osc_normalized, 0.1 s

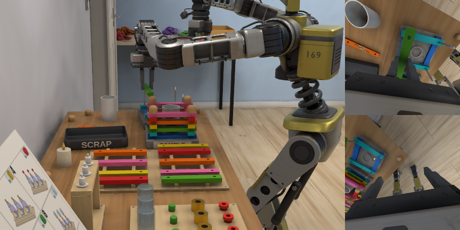R 402 -30 243, 0 0 -100, 0 -100 0, 110. L 494 210 134, 0 0 -100, -74 -67 0, 21. Base. Camera -416 1614 509, 48 -83 -28, -87 -50 1

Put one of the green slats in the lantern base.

[0.000, 0.000, 0.000, 0.000, 0.000, 0.000, -1.00, -0.002, 0.002, -0.021, 0.000, 0.000, 0.000, 1.00, 0.000, 0.000, 0.000]
